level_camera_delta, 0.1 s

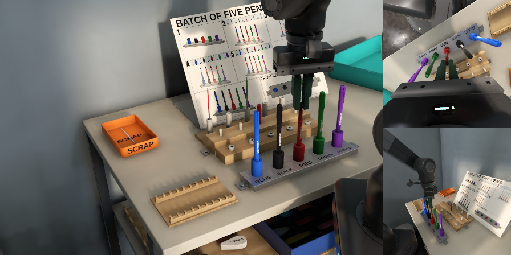R 199 399 825, 0 100 0, -100 0 -6, 7. Camera 550, -3 47 88, 100 7 0

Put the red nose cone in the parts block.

R500487501500468500497
